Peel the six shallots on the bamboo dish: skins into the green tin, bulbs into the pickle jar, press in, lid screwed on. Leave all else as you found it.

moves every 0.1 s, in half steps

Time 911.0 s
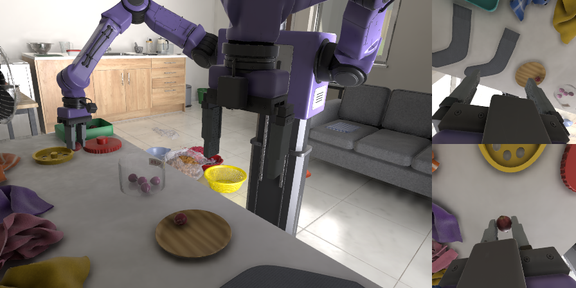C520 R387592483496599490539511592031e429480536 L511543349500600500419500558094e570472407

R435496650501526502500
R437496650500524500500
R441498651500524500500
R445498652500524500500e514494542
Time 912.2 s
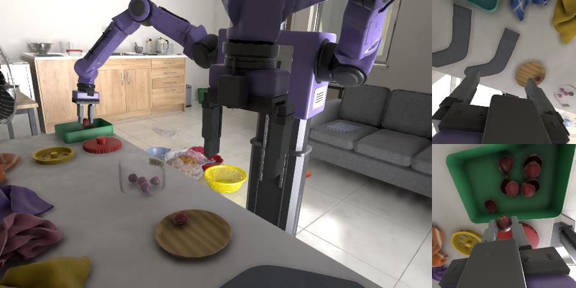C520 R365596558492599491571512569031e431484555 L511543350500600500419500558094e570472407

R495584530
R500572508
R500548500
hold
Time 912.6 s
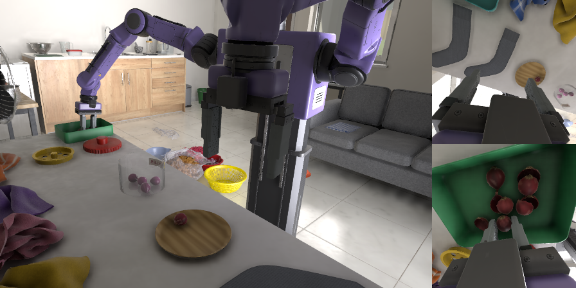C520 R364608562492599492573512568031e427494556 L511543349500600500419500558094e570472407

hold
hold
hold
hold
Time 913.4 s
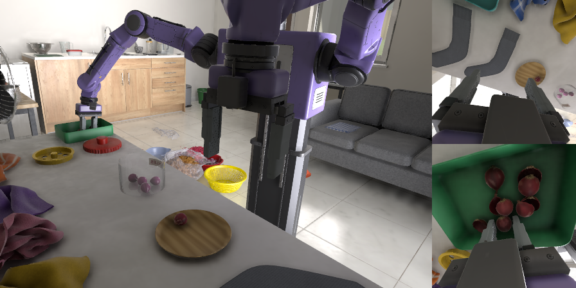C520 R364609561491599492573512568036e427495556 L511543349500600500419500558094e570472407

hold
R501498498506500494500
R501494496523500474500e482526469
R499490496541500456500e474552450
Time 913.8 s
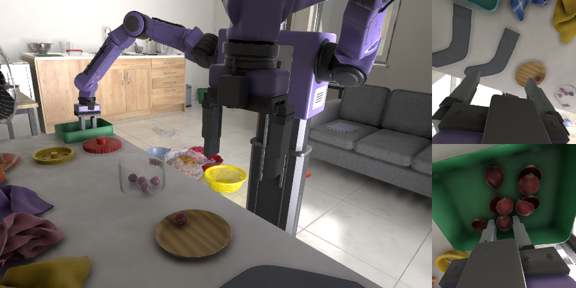C520 R364609561499600498573503569036e426495554 L511543350500600500419500558094e570472407

R500490500540500460500e475554459
R501494504527500475500e486538477
hold
hold
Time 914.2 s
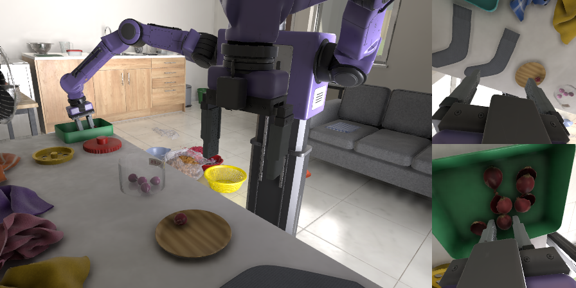C520 R364608561514598513572481567036e423502549 L511543349500600500419500558094e570472407

hold
R500500500
hold
R498500499500500500497
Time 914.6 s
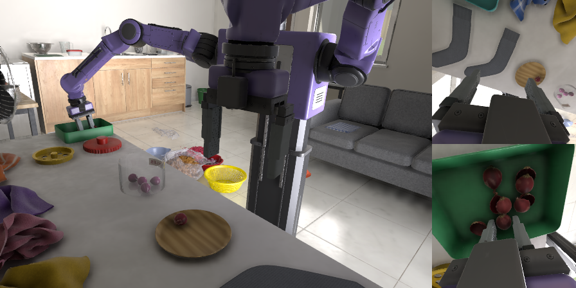C520 R364608561514598513572481567036e423502549 L511543349500600500419500558094e570472407

hold
hold
R502500501500500500497
hold
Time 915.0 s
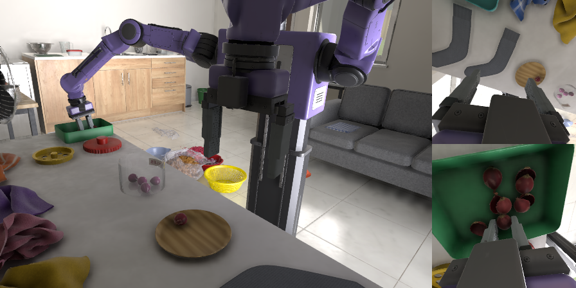C520 R364608561514598513572481567030e423503549 L511543349500600500419500558094e570472407

hold
R500500500
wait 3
R498486499
R497462497
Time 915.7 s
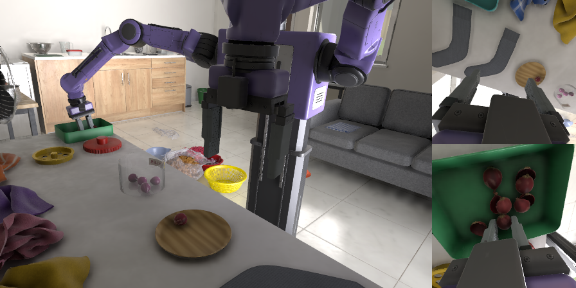C520 R364607561514598513571481567030e423502549 L511543349500600500419500558094e570472407

R482450482
R459456458
R447486446
R449524447
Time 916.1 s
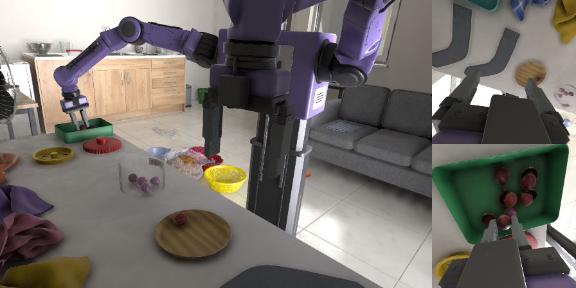C520 R359601556513598513572482567030e422502546 L511543349500600500419500558094e570472407

R467542465
R483534482
hold
hold
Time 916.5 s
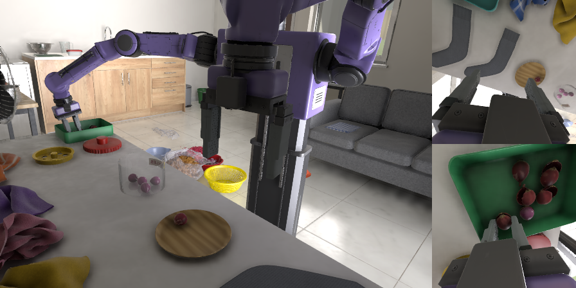C520 R355606552514598513571481567030e421512541 L510543349500600500419500558094e570472407

hold
hold
R500502500500500500506
hold
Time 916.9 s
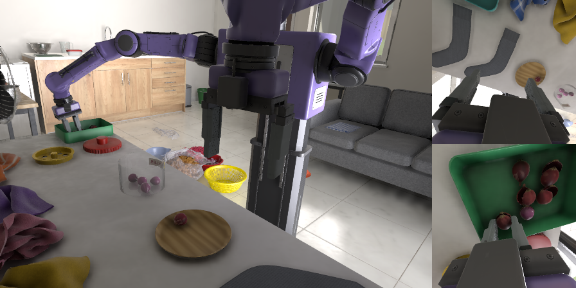C520 R355606552514598513572481567032e421512541 L511543349500600500419500558094e570472407

hold
hold
R501496502
R511482512
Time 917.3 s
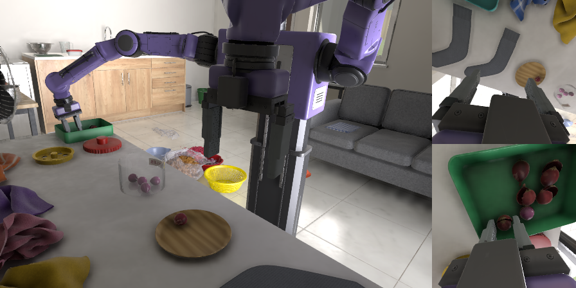C520 R355606552514598513571481567036e421512541 L511543349500600500419500558094e570472407

R523470526
R541472542
R556488555
R552518549
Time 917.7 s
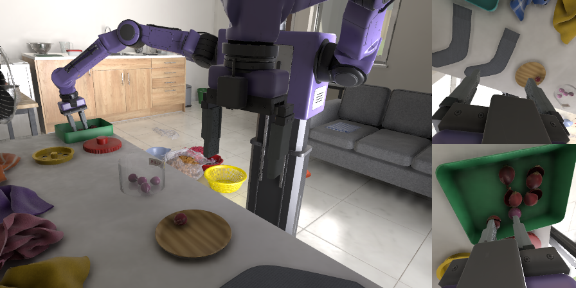C520 R360602557513598513571482568036e423502547 L511543349500600500419500558094e570472407

R537542536
R518540518
hold
hold
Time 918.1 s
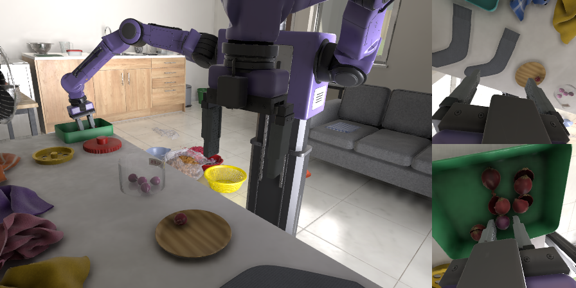C520 R364608562514598513571481567036e423502549 L511543349500600500419500558094e570472407

hold
hold
R500500500
R500502500500500500497
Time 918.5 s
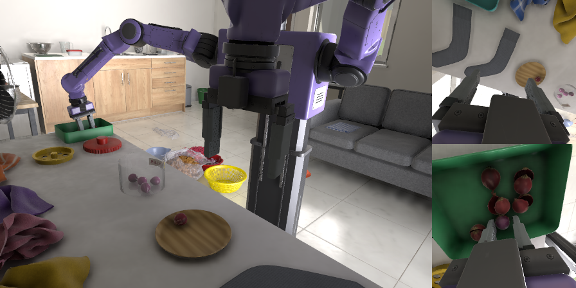C520 R365608562514598513572481567036e423502549 L511543349500600500419500558094e570472407

R500500500500500500496
hold
R500498500500500500497
hold
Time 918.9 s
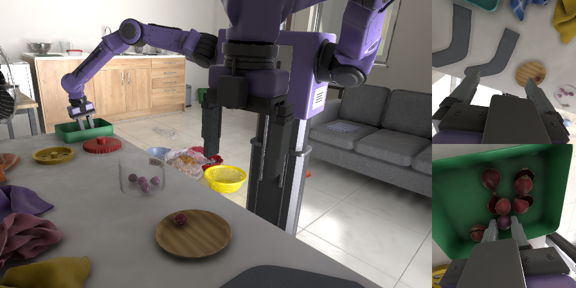C520 R365608562514598513571481567029e423502549 L511543349500600500419500558094e570472407

R500500500500500500497
hold
hold
R500500500500500500496
R500500500500500500509
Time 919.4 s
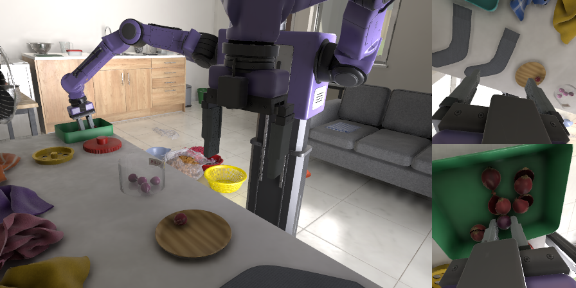C520 R365608562514598513571481567028e423502549 L511543349500600500419500558094e570472407

hold
hold
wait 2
R501466498
R502432494
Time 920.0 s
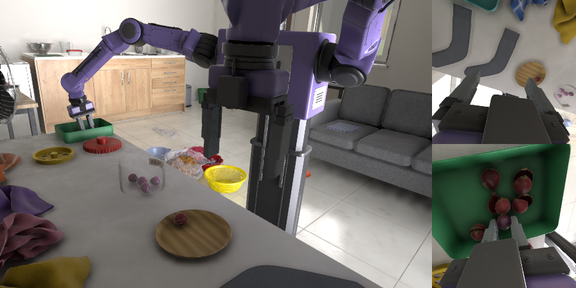C520 R364606562514598513571481567029e423502549 L511543349500600500419500558094e570472407

R508402467498490501500e521414498
R519398437494480500500
R532420397492466500500
R539450372489456501500
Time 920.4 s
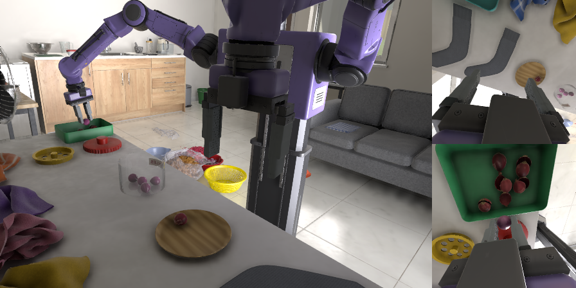C520 R368591551511599511563484576029e427487548 L511543349500600500419500558094e570472407

R547474353489450501500
R551484348487448500500
R557484348487448502500e521456467
R563484350489448503500e520460469
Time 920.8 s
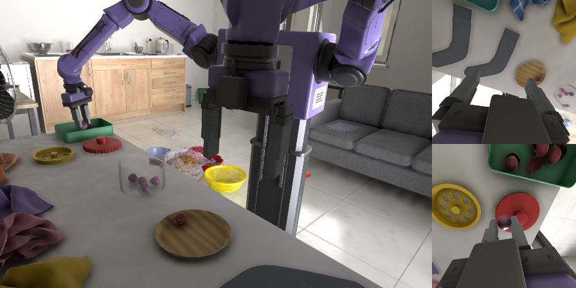C520 R376588526507599507538490592029e431478541 L511543349500600500419500558094e570472407

R570482354488446505500
R576482356488446505500
R582484362490446505500
R586484363490446505500
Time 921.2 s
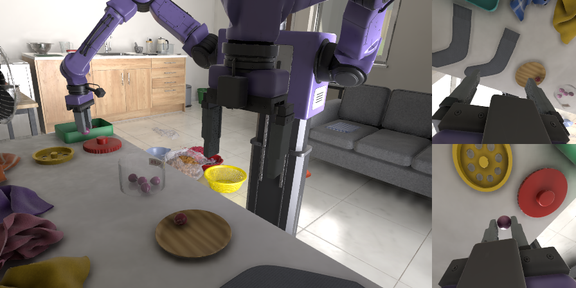C520 R388585502503600503508497600029e435471535 L511543349500600500419500558094e570472407

R592484369492446506500e525470460
R600484374492446506500
R605484377492446506500
R609484383492446506500
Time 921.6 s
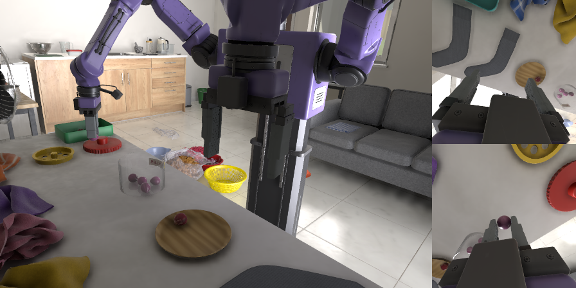C520 R404582481498600499477500597029e439466527 L511543349500600500419500558094e570472407

R612486386494446506500
R618488390493446508500e539476441
R622492395495448509500e542480438
R624498402495448509500e546484432
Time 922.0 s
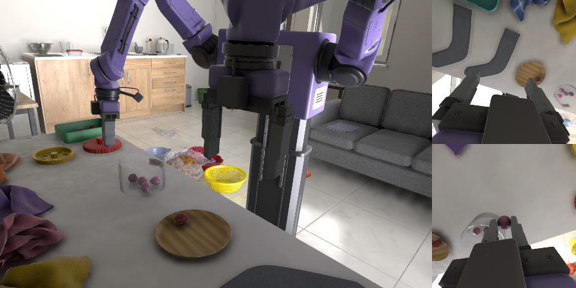C520 R424581463494600495449501586029e446461517 L511543349500600500419500558094e570472407

R621518412496452507500
R610546421496456507500
R578588444496470505500
R543620469
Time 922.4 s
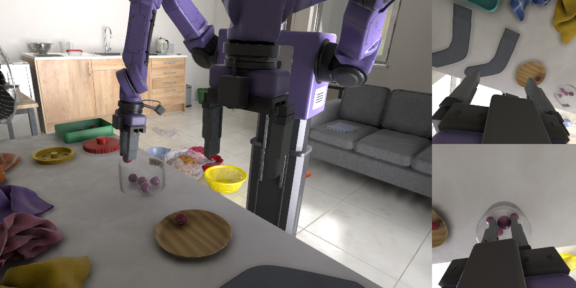C520 R441589451491599492430499572029e454462501 L511543349500600500419500558094e570472407

R514628490
R501612498
R498574501
R498536501500500500500
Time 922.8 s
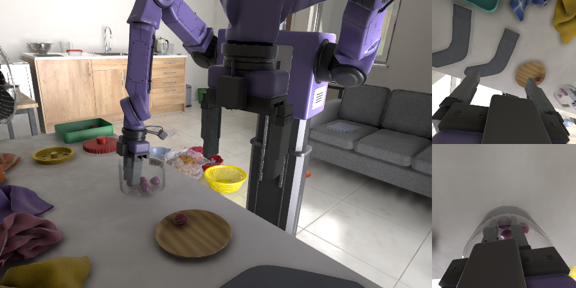C520 R441606450492599491430500571029e455473486 L511543349500600500419500558094e570472407

hold
hold
hold
hold
R500500500
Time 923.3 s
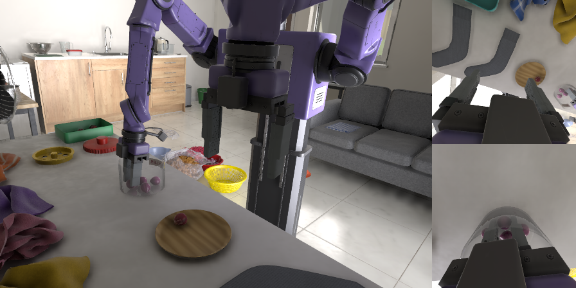C520 R441607450492599492429500571029e455475486 L511543349500600500419500558094e570472407

R500500500500500500510
hold
hold
hold
hold
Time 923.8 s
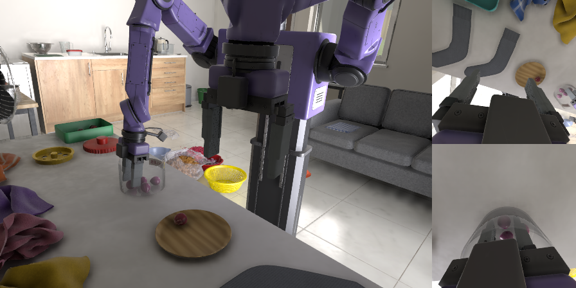C520 R441607450492599492429500571039e455475486 L511543349500600500419500558094e570472407

hold
R500494500
R500464500
R502426501
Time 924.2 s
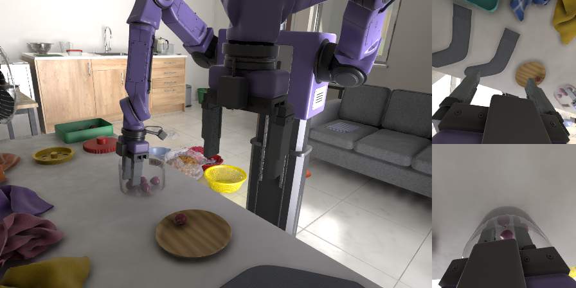C520 R441604450492599492429500571039e455474486 L511543349500600500419500558094e570472407

R505388497502490501500e496428580
R511372493501478502500e494428594
R520400481505454504500
R527440473509434505500
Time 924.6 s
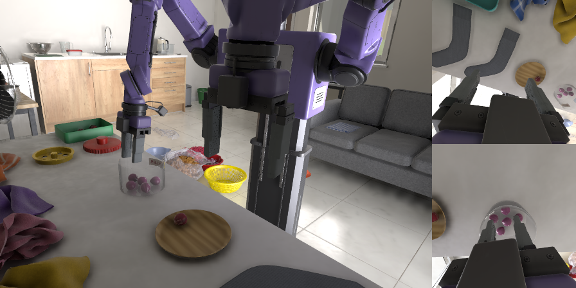C520 R443586449491599492420498559039e454463500 L511542350500600500419500558094e570472407

R533478466511420505500
R535494462513414506500
R536500463512412508500
R536498463510412507500e479528487
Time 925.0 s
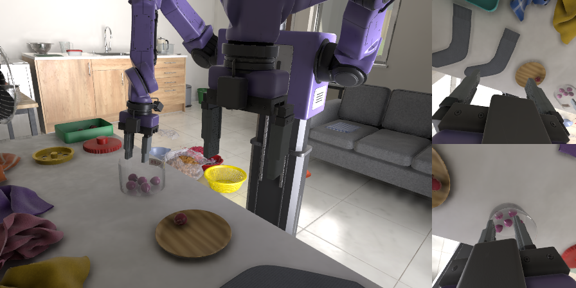C520 R449584443491599494401492514039e452465500 L511543349500600500419500558094e570472407

R538500464511412505500
R536500463511412504500
R536500463511412504500
R536500463511412504500
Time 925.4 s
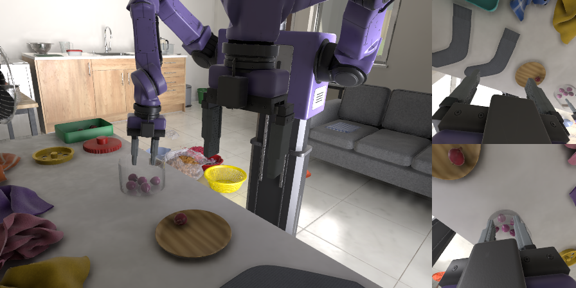C520 R455584437491600496407490464039e448470497 L511543349500600500419500558094e570472407

R538500464511412504500
R538502464511412504500e486536477
R536504465510414503500
R536508465510414501500
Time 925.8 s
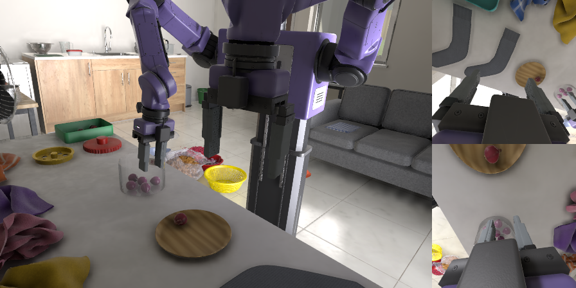C520 R461585431490599498437492423039e446475493 L511543349500600500419500558094e570472407

R534510464510412501500
R536512463512412502500
R538514464512412502500e500546466
R538514464512412502500e500548466
